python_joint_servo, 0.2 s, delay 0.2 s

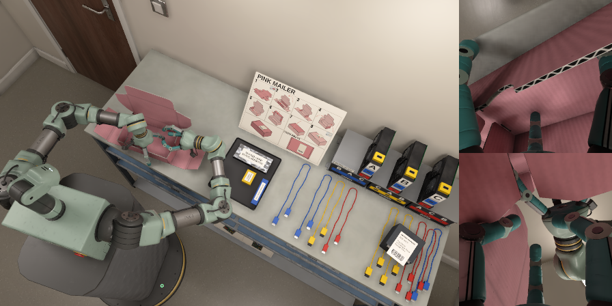R joints 41 43 -44 84 -71 75 36, 509 -121 109, 3 98 -21, -67 18 72, 47, tips 0 -30 146, 28 16 147, -28 16 147. L joints 78 9 -93 90 -134 102 136, 463 -28 15, -1 0 -100, 7 100 0, 142, tips 0 83 147, 70 -41 147, -71 -41 146. Torso joints 397. Base. Camera -84 -607 1492, 39 13 -91, 30 -95 0
right.servo_j([0.712, 0.751, -0.771, 1.469, -1.232, 1.308, 0.632])
right.gripper.move(0.047)
right.move_thumb(0.000, -0.030, 0.146)
right.move_index(0.028, 0.016, 0.147)
right.move_middle(-0.028, 0.016, 0.147)
left.servo_j([1.357, 0.156, -1.627, 1.576, -2.331, 1.785, 2.376])
left.gripper.move(0.142)
left.move_thumb(0.000, 0.083, 0.147)
left.move_index(0.070, -0.041, 0.147)
left.move_middle(-0.071, -0.041, 0.146)
torso.move(0.397)
base.move(0.000, 0.000, 0.000)

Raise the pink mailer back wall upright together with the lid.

right.servo_j([0.686, 0.746, -0.762, 1.460, -1.239, 1.318, 0.492])
right.gripper.move(0.053)
right.move_thumb(0.000, -0.038, 0.147)
left.servo_j([1.338, 0.161, -1.619, 1.550, -2.319, 1.770, 2.364])
left.gripper.move(0.133)
left.move_thumb(0.000, 0.074, 0.149)
left.move_index(0.069, -0.041, 0.147)
left.move_middle(-0.071, -0.037, 0.147)
